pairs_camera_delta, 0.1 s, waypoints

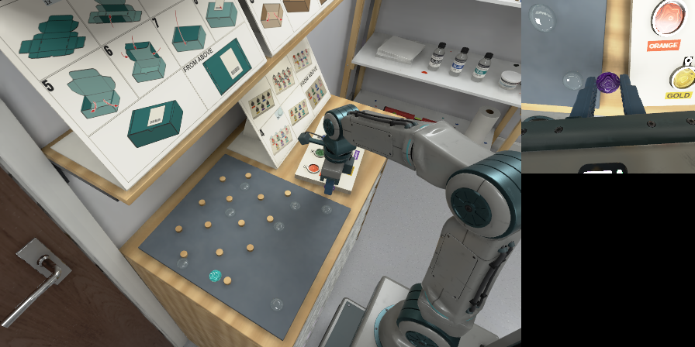R 192 33 898, 3 66 75, 36 -71 61, 29. Base. Camera 763, -4 -65 -76

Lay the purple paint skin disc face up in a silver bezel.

position x=+30 y=-39 z=+32 rotation rx=-0.1 ry=+0.4 rz=+0.2 grip=-6
